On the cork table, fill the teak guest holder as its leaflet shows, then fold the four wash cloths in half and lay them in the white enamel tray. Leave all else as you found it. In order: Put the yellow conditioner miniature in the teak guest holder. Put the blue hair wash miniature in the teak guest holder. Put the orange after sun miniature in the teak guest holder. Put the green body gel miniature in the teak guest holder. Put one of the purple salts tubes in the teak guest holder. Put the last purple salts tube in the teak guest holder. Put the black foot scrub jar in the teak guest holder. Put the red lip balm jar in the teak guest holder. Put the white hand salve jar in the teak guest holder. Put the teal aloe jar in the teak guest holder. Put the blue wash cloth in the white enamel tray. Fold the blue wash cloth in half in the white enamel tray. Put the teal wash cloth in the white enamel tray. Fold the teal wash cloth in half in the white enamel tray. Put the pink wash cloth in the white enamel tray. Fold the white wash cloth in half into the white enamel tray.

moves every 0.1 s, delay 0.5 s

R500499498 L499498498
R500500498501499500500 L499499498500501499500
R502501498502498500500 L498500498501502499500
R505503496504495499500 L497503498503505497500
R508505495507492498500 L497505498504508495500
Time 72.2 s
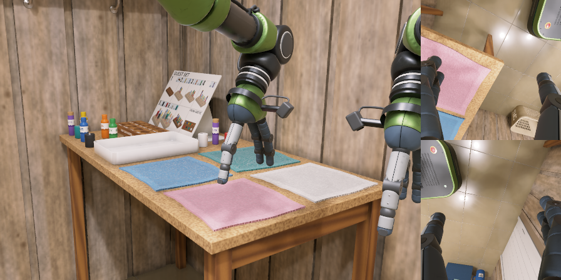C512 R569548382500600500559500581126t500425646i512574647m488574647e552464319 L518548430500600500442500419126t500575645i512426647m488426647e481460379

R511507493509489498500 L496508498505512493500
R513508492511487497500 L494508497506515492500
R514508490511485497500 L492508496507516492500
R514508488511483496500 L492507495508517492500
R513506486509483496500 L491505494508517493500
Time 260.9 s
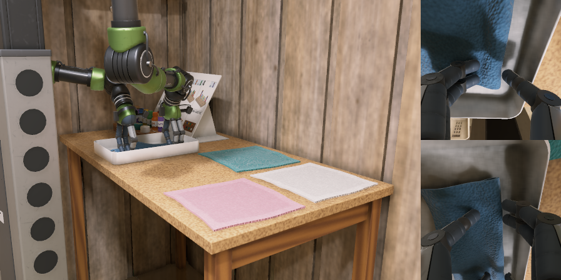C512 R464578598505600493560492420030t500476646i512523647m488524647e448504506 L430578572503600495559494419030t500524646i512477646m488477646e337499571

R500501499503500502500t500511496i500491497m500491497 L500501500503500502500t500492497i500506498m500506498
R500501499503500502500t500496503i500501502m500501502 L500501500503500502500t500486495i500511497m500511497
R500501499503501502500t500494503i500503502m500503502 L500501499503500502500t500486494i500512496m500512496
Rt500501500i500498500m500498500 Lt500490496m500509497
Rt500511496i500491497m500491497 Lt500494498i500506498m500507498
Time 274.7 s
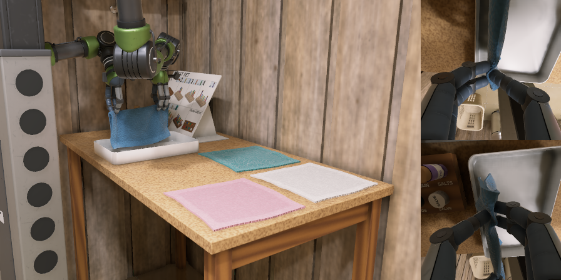C512 R450548620501600498558498419001t500492642i512509645m488510645e449502521 L415548595499600501558502419000t500506642i512491645m488491645e339497554

R506510491 L506506491
R510507485 L510503486
R511504483 L511502483
R511503482 L511501482501500500500
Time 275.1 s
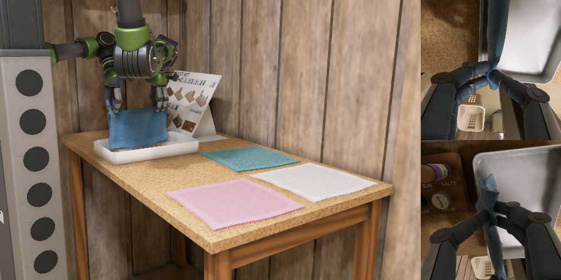C512 R448550622501600499557499418001t500492642i512509645m488510645e449501523 L413548597499600501558501418000t500506642i512491645m488491645e340497552

R511503482501501500500 L511502482501500501500
R511504482 L511503482
R511504483501500500500 L511503483501500501500
R511505483501500501500 L511504483
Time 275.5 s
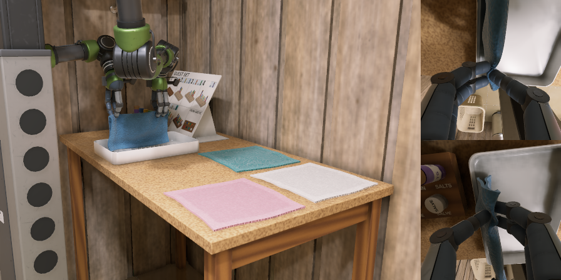C512 R450555620501600499557499418001t500492642i512509645m488510645e449502521 L415551596499600501557501418000t500506642i512491645m488491645e339497554

R511506483 L511505483501500500500
R511507483 L511507483501500500500
R510508483501500500500 L510507483501500500500
R509509484 L509509484
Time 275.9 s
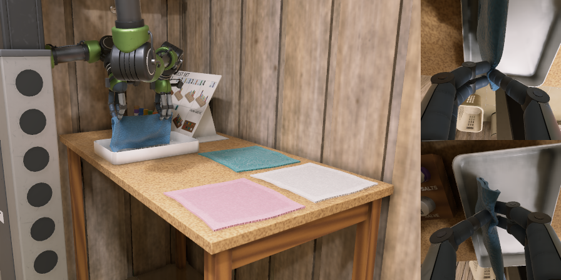C512 R453556615501600500557499418001t500491642i512509645m488510645e449503515 L419552591499600502557503418000t500506642i512491645m488491645e336497559

R509510484 L509510485
R509511485 L509511486
R508512486 L508512486
R507511489 L507511488
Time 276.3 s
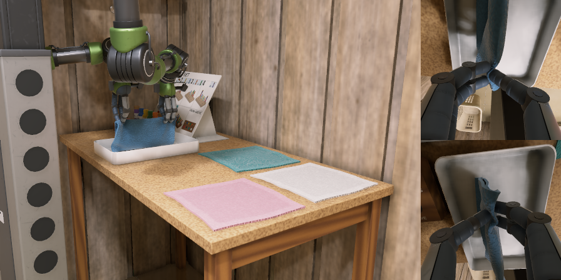C512 R458558609500600501557501418001t500491642i512509645m488510645e449504510 L423554584498600504557504418000t500506642i512491645m488491645e335497564

R506510491 L505509490500500500500
R504507493 L504506493
R502504495 L502504495
hold
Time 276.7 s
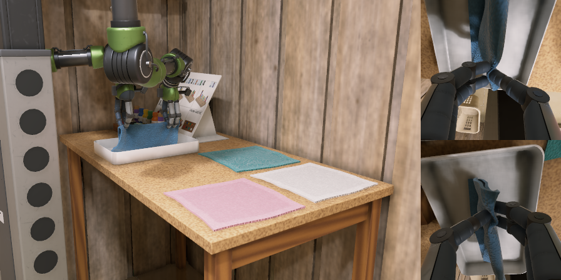C512 R462562603500600502557502418001t500491642i512509645m488510645e448504505 L427558579497600504557505418000t500506642i512491645m488491645e335498569

hold
hold
hold
hold
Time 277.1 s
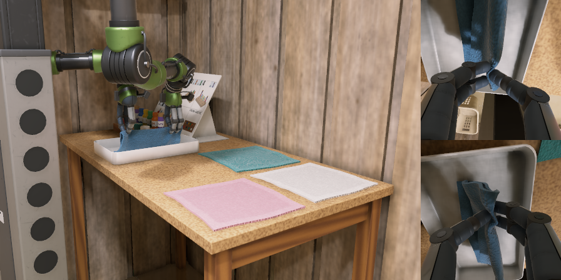C512 R464566600500600502557501418001t500491642i512509645m488510645e447504503 L429561576497600504557505418000t500506642i512491645m488491645e336499572

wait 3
R500501500501500501500 L500501499
R500502499 L500503498501500500500
R501505498501500501500 L501506497
R501507497501499501500 L501509497502500501500
R502509496502499501500 L501512497
R502510496 L502514496502500501500
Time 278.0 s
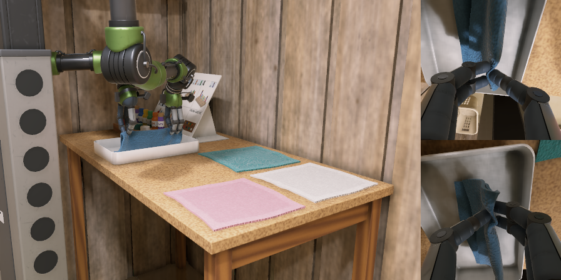C512 R464566599500600502557501418001t500491642i512509645m488510645e447504503 L430562575497600504557505418000t500506642i512491645m488491645e337499572

R502512496502500501500 L502515496502500501500
R501512498502500502500 L502515497
R500512499 L500516498501500501500
R500512499501500501500t500509496 L499516500501500501500
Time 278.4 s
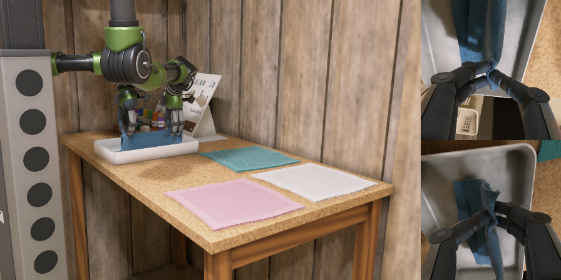C512 R465568599498600503557503418001t500491642i512509645m488510645e447504502 L430564575497600505557506418000t500506642i512491645m488491645e337499573

R499511500 L498516501
R498511501501500500500 L498515501
R498510502 L498513501
R498508502 L498510502
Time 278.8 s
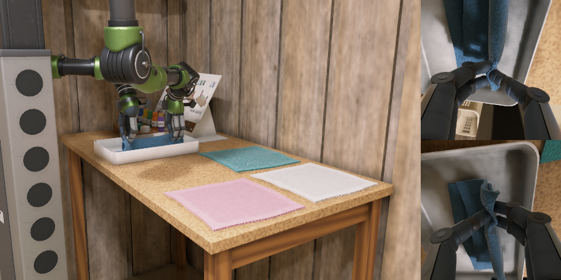C512 R465572598496600505557506418001t500491642i512509645m488510645e447504502 L431569574495600507557509418000t500506642i512491645m488491645e339500574

R498505502 L498507502m500509497
R498504501 L499505501
R499502500
L499501499
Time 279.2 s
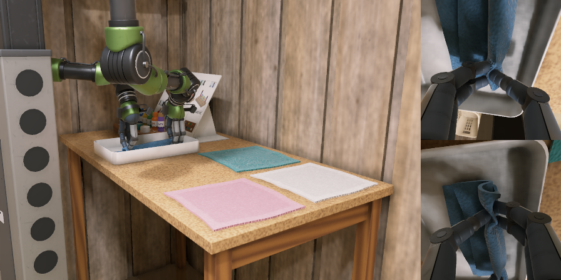C512 R465576599495600506557507419001t500491642i512509645m488510645e447504502 L431575574494599508557510418000t500506642i512491645m488491645e340500574

Li500509497
hold
hold
R499500500 L499500500
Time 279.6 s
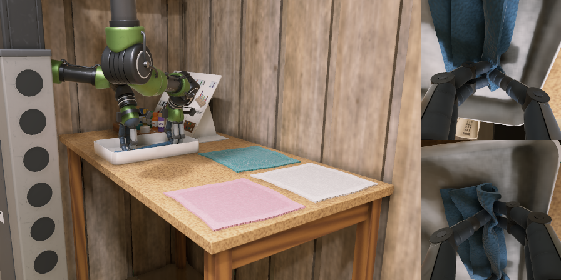C512 R465579599496600506558508419001t500491642i512509645m488510645e447504503 L430578575494599508557510418000t500506642i512491645m488491645e340500574

R499500501 L498500501
R497500503 L497501503
R496500505 L496501504
R495500506 L495501506
R495500506 L494500507
R495501507 L493500507
R495501507 L493500507
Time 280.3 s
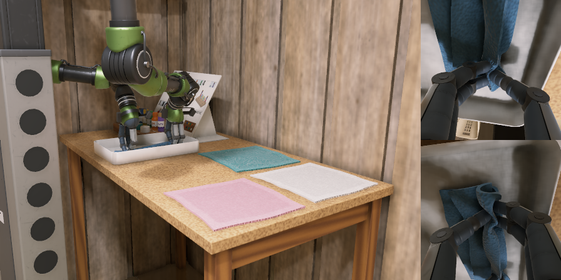C512 R465579600496600506558508419001t500491642i512509645m488510645e447504503 L430578575494600508557510418000t500506642i512491645m488492645e340500574

R495500507 L493501507501500501500
R495500507 L494501507
R495500506 L495501506
R496501505 L495500505
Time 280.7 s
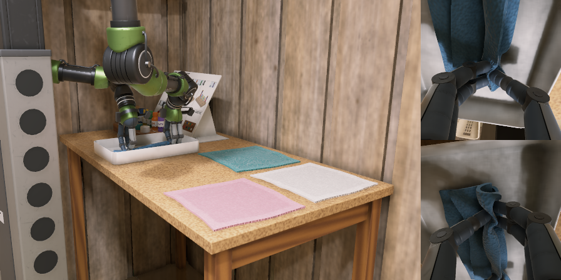C512 R463579602496600506558508419001t500491642i512509645m488510645e448504505 L429578577495600508557510419000t500506642i512491645m488492645e339500573

R497501503 L496500504
R498500502
L498501501
hold
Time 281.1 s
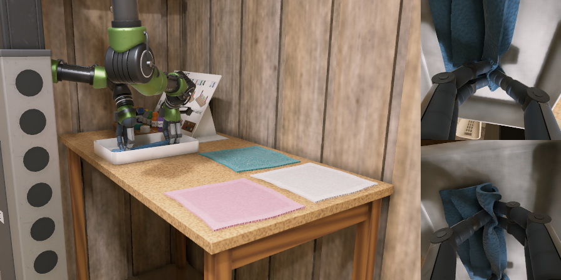C512 R461579605496600506558508419001t500491642i512509645m488510645e448504507 L427578580494599509557511419000t500506642i512491645m488492645e338499571

hold
hold
L499499499
R500498499 L500498499
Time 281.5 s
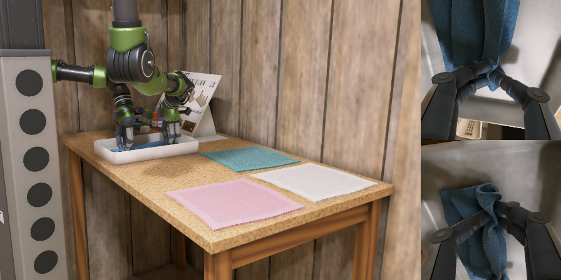C512 R460579606496600506558508419001t500491642i512509645m488510645e449504508 L426578581494599509557511419000t500506642i512491645m488492645e338499570

R501495498 L500495498
R501493497 L501493497
R502492495499500500500 L502492495t500490496
R504491493 L504492493
R505493491 L505494491m500509496
R506496490 L506496489i500509496
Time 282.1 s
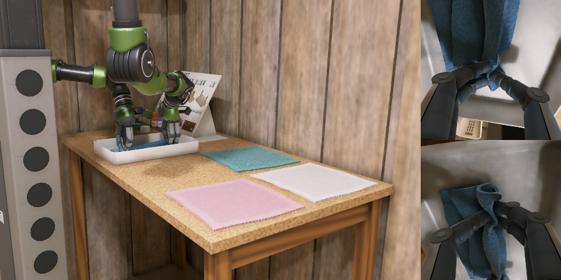C512 R460579606496600506558508419001t500491642i512509645m488510645e449504508 L425578581494599509557511419000t500506642i512491645m488492645e338499570

R506499490 L507499488499500499500i500510496
R507501489 L507500489
R506503490499500499500 L506503490
R505505491 L505505491498500499500t500490495m500510496
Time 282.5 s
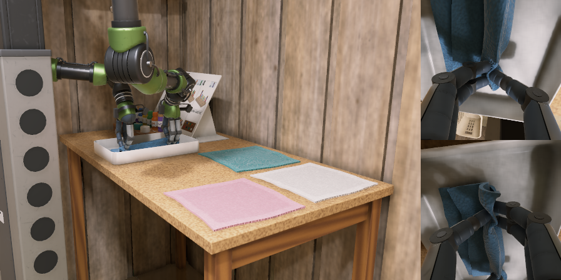C512 R461576604496600505558507419001t500491642i512509645m488510645e448504507 L427575580494599509557511419000t500506643i512491645m488491645e338499571

R504506493498500498500 L503507493
R503507495 L502507495498500499500
R501505497498500499500 L501505497499500499500
R500503498 L500503498499500499500
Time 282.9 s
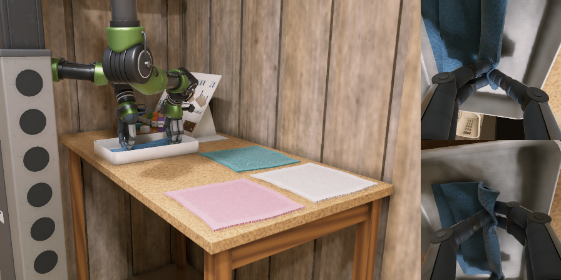C512 R464576601496600505558507419001t500491642i512509645m488510645e448504504 L429575576494599508557510419000t500506643i512491645m488491645e339500573

L500501499
hold
R500500499
hold
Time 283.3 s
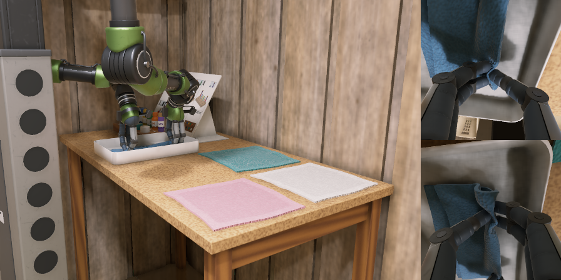C512 R466578598497600503558504418001t500491642i512509645m488510645e447504503 L431577574495600506557508418000t500506643i512491645m488491646e340500574

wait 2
Rt500504499i500497499m500496499 Lt500496498i500505498m500505498
Rt500495502i500505501m500504501 Lt500506501i500496500m500496500
Rt500488503i500510502m500509502 Lt500514502i500490501m500489501
Rt500487503i500510502m500510501 Lt500515503i500488501m500488501
Rm500508501 Lm500491501
Rt500496500m500504500 Lt500504501i500496501
Rt500499500i500501500m500501500 Li500499500m500499500
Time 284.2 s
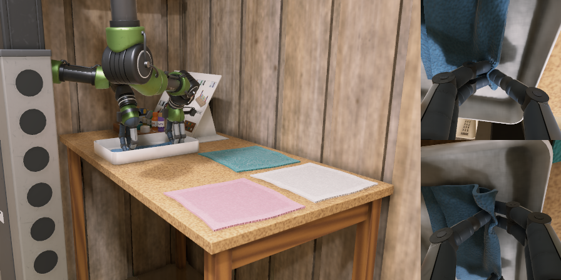C512 R466579598498600502558503418001t500491642i512509645m488510645e448504504 L431578574496600506557507418000t500506643i512491645m488491646e340500574

Rt500499500i500501500m500501500 Lt500501500i500499500m500499500
R499498499 L500498499
R499495499 L500495499
R499489499501500499500 L499490499
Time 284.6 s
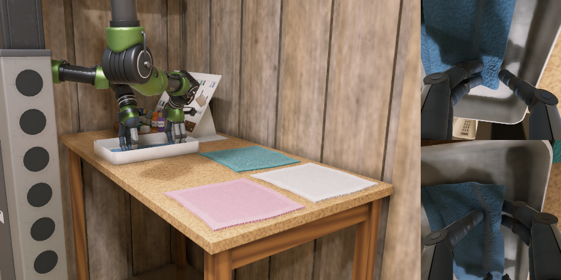C512 R466579598498600502558503418023t500479645i512519647m488519647e448504504 L431578574496600506557507418022t500520646i512481646m488481647e340500574

R500484499t500499500i500501500m500501500 L499486499t500501500i500499500m500499500
R500480499 L500482499500499500500
R501477499t500498500i500502500m500502500 L501479499t500501500i500498500m500498500
R501476499499500499500t500499500m500501500 L501477499499500499500
R503475498t500497500i500503500m500503500 L502477499t500503500i500497500m500497500
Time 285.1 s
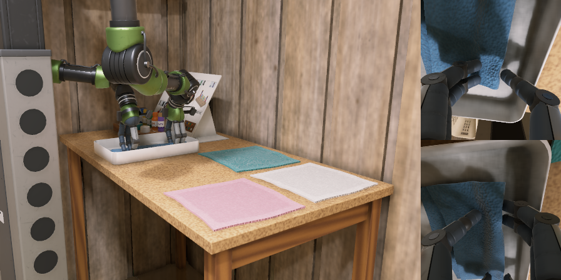C512 R466578598498600502558503418026t500478645i512520647m488521647e448504504 L431577574496600506557507418026t500522646i512479647m488479647e340500574

R504476498498500499500t500498500 L504478498499500499500
R507476498t500496500i500504500m500504500 L507478498499500499500t500504500i500497500m500497500
R509477499 L509478499i500497500m500497500
R510478499499500499500t500497500i500504500m500503500 L510478499499500499500t500503500i500497500m500497500
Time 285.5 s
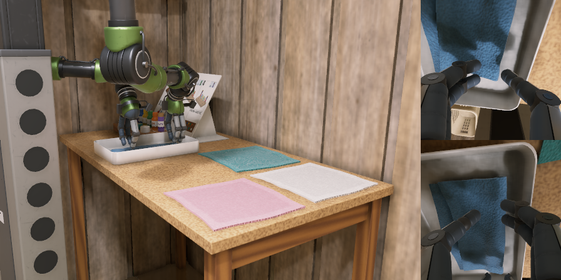C512 R466572598498600503558504418028t500477645i512521647m488522647e447504502 L431571573496600505558507419028t500523646i512478647m488478647e339500574

R511478500498500499500t500497500m500503500 L510478499499500499500t500503500i500497500m500497500
R511478500t500497500i500504500m500504500 L510479499t500503500i500497500m500497500
R509481500499500499500m500503500 L509481499499500499500t500503500i500497500m500497500
R507485499499500499500t500498500 L508485499
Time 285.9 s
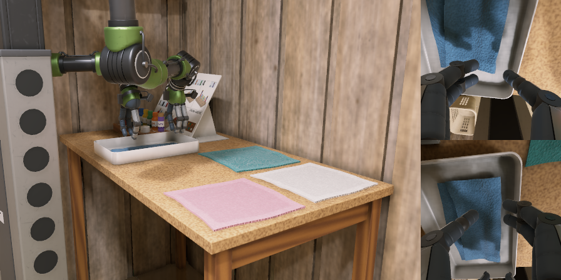C512 R468562598499600501558502418035t500473645i512525647m488525647e447504502 L433562573498600504558504418034t500527646i512475647m488475647e339500574

R505489499 L505489499499500500500
R504492499 L503493499499500500500
L501496499
hold
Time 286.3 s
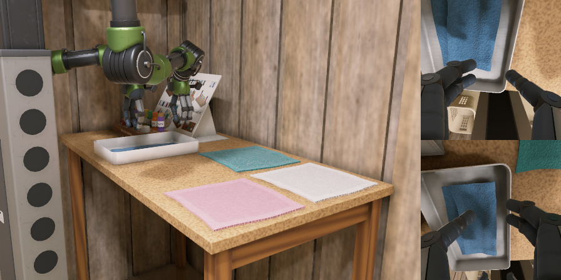C512 R472554598500600500558500418042t500470646i512529647m488529647e448504504 L437555573499600503558503418041t500530646i512471647m488471647e341500574

hold
hold
R503499498 L504499498
R509499497500501499500 L510499497
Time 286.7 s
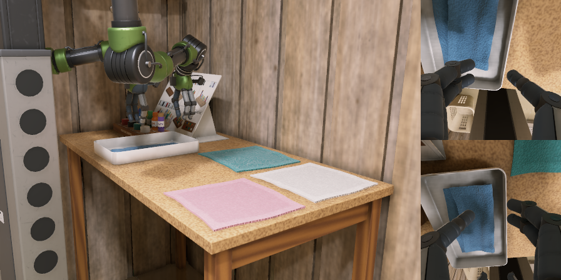C512 R474551598501600499558499418045t500469646i512530647m488530647e449504505 L439551573499600501558502418044t500531646i512470647m488470647e344501574

R521499495 L520499495500501499500
R531499493499501498500 L530499494
R541498490499501498500 L540498492500501498500
R547497489499501498500 L546497491500501498500
R550497487499502498500 L548497490499502497500
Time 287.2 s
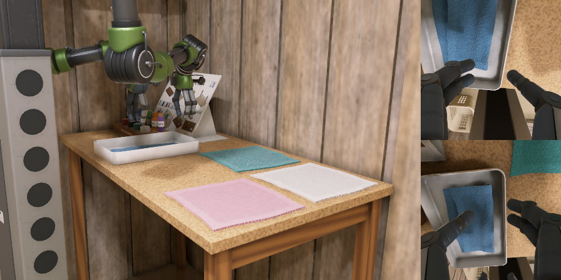C512 R475551598501600499558499418045t500469646i512530647m488530647e449504506 L440551573499600501558501418044t500531646i512470647m488470647e344501574

R550498487 L549498489
R549499485500502497500 L549499487499502498500
R549500484 L548500485499502498500
R549501482499502497500 L547501484499502497500
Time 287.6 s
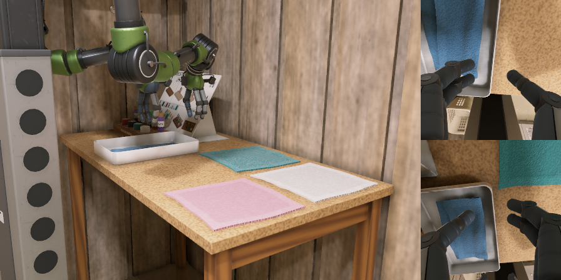C512 R486550595503600498556497417045t500469646i512530647m488530647e450504508 L451550571501600501557501418044t500531646i512470647m488470647e354503576

R548501481 L546501483
R547502480498502498500 L546502482499501497500
R547503479498501498500 L546503481
R546503478498501497500 L546504480499502498500
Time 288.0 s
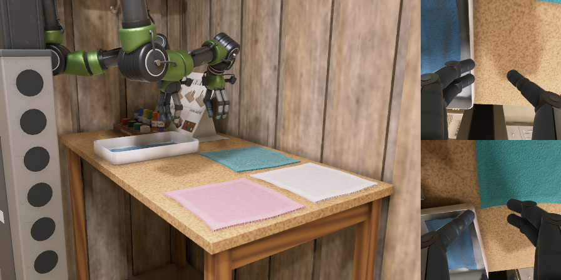C512 R505550591505600498554496416045t500469646i512530647m488530647e455503512 L469550568503600500555499417044t500531646i512470647m488470647e370504578

R547503478499501497500 L545503480499502498500
R546503478499502498500 L545503480498502497500
R546503478499502498500 L545503480
R546503478498502498500 L545503480499501497500
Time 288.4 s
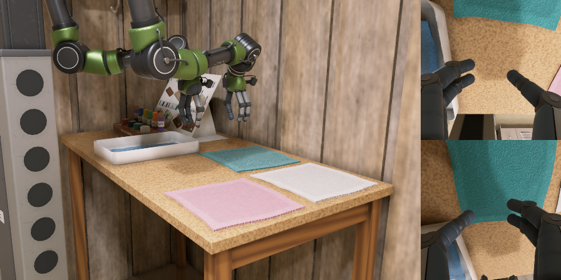C512 R523551585507600497553493415045t500469646i512530647m488530647e462502515 L487551562505600499553497416044t500531646i512470647m488470647e386502577

R545503479 L544503481499501498500
R539502482499501498500 L538503483499501498500
R532501485499501498500 L531502486499501498500
R521501489 L521501491
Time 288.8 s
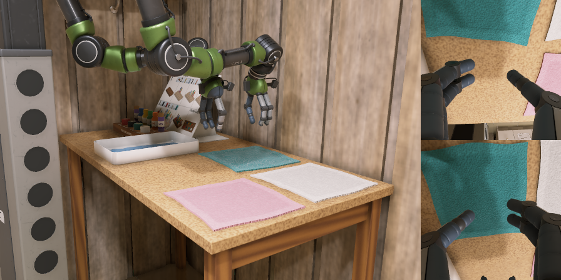C512 R541552577509599495551491414045t500469646i512530647m488530647e471499517 L504553555507600498551494414044t500531646i512470647m488470647e402497576

R513500493 L512499494
R505499497 L505499498
R501498499500500499500
L499499500
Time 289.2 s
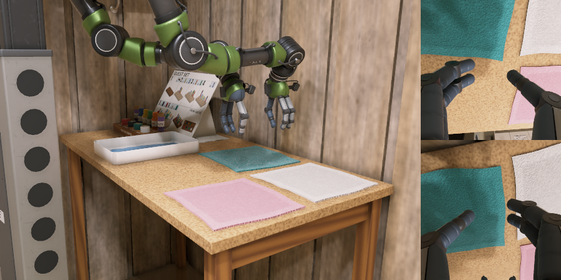C512 R557554570511599494549489414045t500469646i512530647m488530647e481495519 L520554549509600497550493414044t500531646i512470647m488470647e419489573

hold
hold
hold
hold
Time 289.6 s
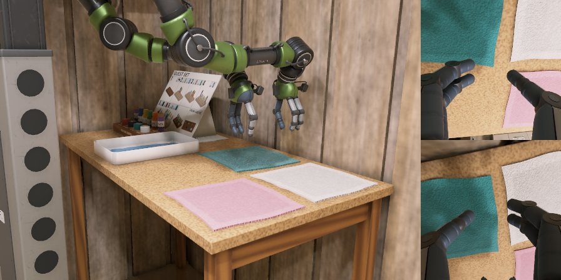C512 R562554568512599493549488414045t500469646i512530647m488530647e486493519 L525555547510599496550492414044t500531646i512470647m488470647e426484572

R498499501
hold
hold
R498499500
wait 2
R499501500 L498501500
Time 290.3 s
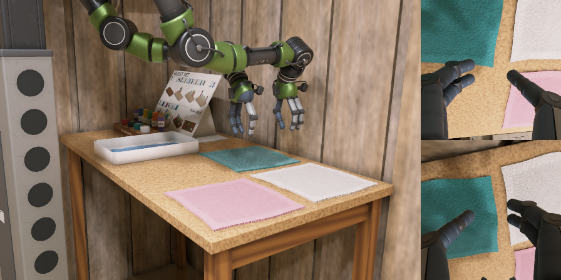C512 R562554568512599493549488414045t500469646i512530647m488530647e485494519 L525555547510599496550492414044t500531646i512470647m488470647e426483572

R499507500e502508501 L498507500e501508501
R499516500e502517501 L498516500e501517501
R498525500e501524501 L498525501e502524501
R499529500e501525501 L499529501e503524501
R499529500e501525501 L499529500e503524500
R499524500e501525501 L499524500e501525500
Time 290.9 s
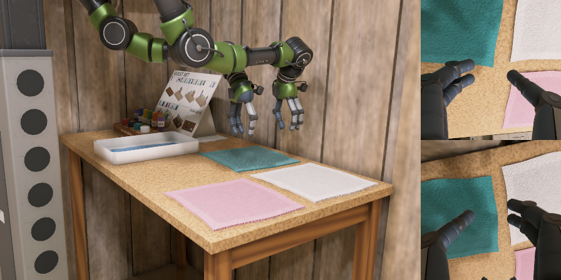C512 R562554568512599493549488414045t500469646i512530647m488530647e485494519 L525555547510599496550492414044t500531646i512470647m488470647e426483572

R498516500e501523501 L498516500e500523501
L498507500
hold
hold
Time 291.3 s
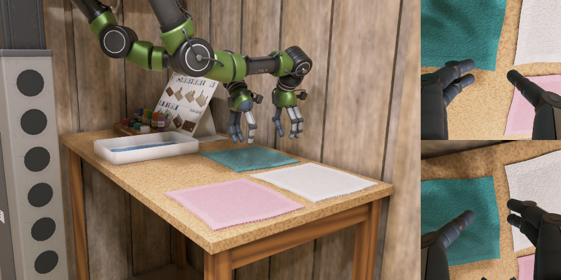C512 R562563568512599493549488414045t500469646i512530647m488530647e485501519 L525563547510599496550492414044t500531646i512470647m488470647e426491572

hold
hold
R499501500t500503500i500497500m500497500 L499501500t500497500i500503500m500503500
R499503500501500501500i500497499m500497499 L499503501501500500500t500496499m500503499
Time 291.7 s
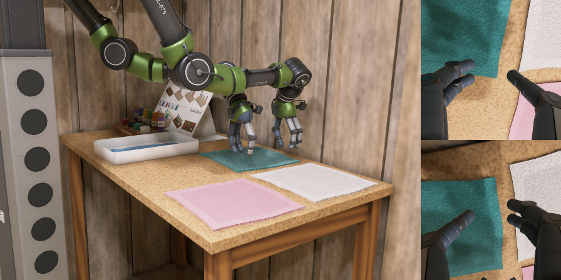C512 R562570568512599493549488414045t500469646i512530647m488530647e485509519 L525570547510599496550492414044t500531646i512470647m488470647e425499572

R499507501503500502500t500508498i500493498m500493498 L498507501502500502500t500491498i500507499m500507499
R499511502504500503500t500505500i500494500m500495500 L498511502503500503500t500494500i500505500m500505500
R499516503505500504500t500504500 L498515502504500504500i500505500m500504500
R499518502505499504500t500503501i500496501m500497501 L498518502505500503500t500500501i500501500m500501500
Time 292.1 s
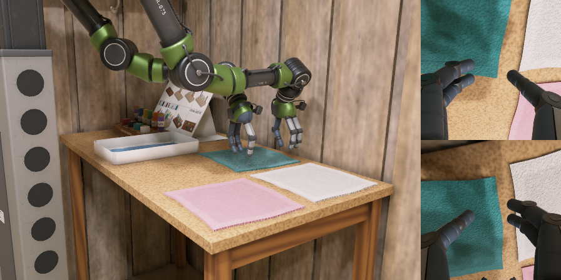C512 R562570568512599493549488414045t500469646i512530647m488530647e485509519 L525570547510599496550492414044t500531646i512470647m488470647e425499572

R499517501t500502500i500498500m500499500 L498517501504500502500t500496499i500504499m500504499
R498513501502500501500t500507498i500494498m500494498 L498514501503500501500t500498500i500502500m500503500
R498509501501500501500t500502499i500497499m500498499 L498509500t500495498i500503499m500503499
R498505500501500500500t500506498i500494498m500495499 L497505500t500490497i500507498m500506498
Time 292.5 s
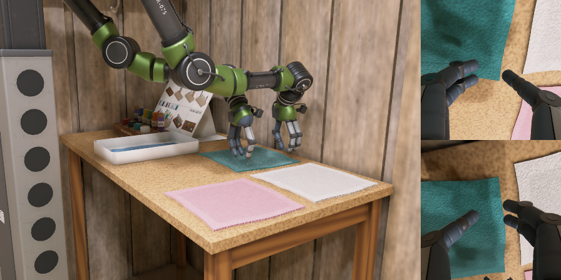C512 R562573569509599496549492413032t500475645i512524646m488524646e486509519 L525573548508600499550495414031t500524645i512476646m488476646e427498572

Rt500499501i500501501m500501501 Lt500501501i500500501m500500501
R499500500t500497501i500503501
R499499500t500496502 Lt500506502
Rt500498501
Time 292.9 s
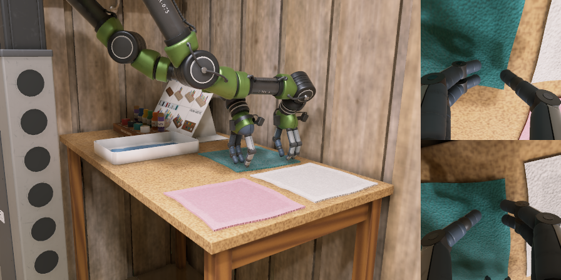C512 R562579569506600500550497413027t500478645i512521646m488522646e489507520 L525579548505600503550500413026t500522645i512479646m488478646e432494570

hold
hold
R499500500 L499500500
R499502500 L499501500
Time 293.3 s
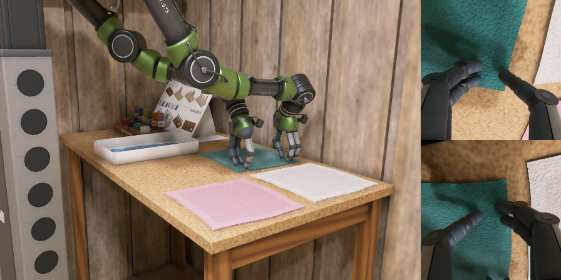C512 R561580570506600501550498413023t500480645i512519646m488520646e489507519 L524580548505600504550501414022t500519645i512480646m488480646e432493570

R499503500 L499502500
R499503500 L498502500
R499502500 L498502501500500500500
R499503500
R499503500
L498502500
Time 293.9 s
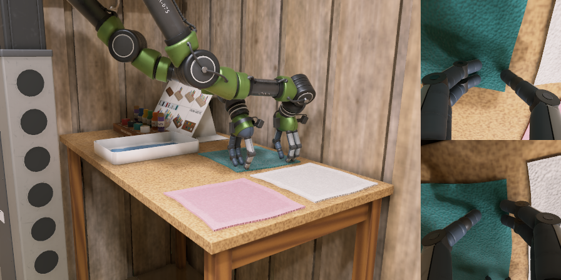C512 R562581570506600501550498413026t500478646i512521646m488521646e489507520 L524581548505600504550501414026t500522646i512479647m488479647e433492570

R499502500m500500501
Li500499500
L498502500
Li500499499
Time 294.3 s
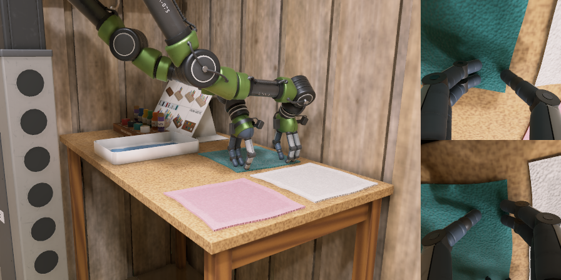C512 R562582570506600501550498413026t500478645i512521646m488521646e490507520 L524581548504600504550501414026t500522646i512479647m488479647e434491570

hold
L498502501
Rm500501501
hold
Li500500501
Rt500502500i500497500m500498500 Lt500497500i500502501m500502500
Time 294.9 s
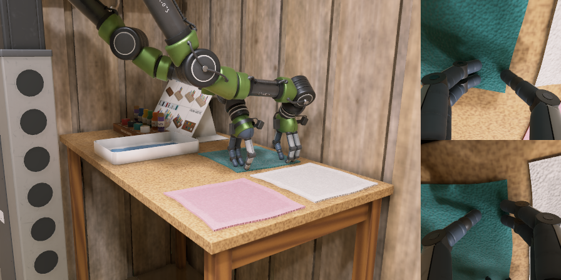C512 R562582570506600501550498413026t500478645i512521646m488521646e490507520 L524581548504600504550501414026t500522646i512479646m488479647e434491570

Rt500506498i500496499m500496499 Lt500494498i500503500m500504499
Rt500512496i500491497m500491497 Lt500488496i500507498m500509498
Rt500516494i500488496m500487496 L499502500t500484494i500511496m500513496
hold
Rt500508497i500493498m500490498 Lt500492497i500508498m500512497
R498501500t500505499i500495499m500493499 L498501499t500496499
Rt500503500i500496500m500495500 Lt500500501i500502500m500504500
R498502500t500502500i500497500m500496499 L497501500500500500500t500513506i500493504m500492504
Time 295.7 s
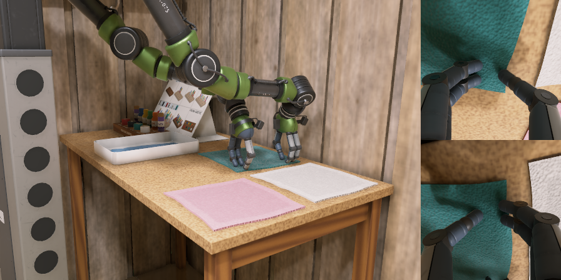C512 R562582570506600501550498413019t500483644i512518646m488520646e490507520 L524582548504600504550501414019t500517644i512481646m488480646e434491570

Rt500500501i500499500m500498500 Li500490504m500490504
R499499500i500499500 L499499500t500511505m500489505
Rt500500501 L498500501t500509503i500492502m500489504
Lt500508503i500494502m500489504
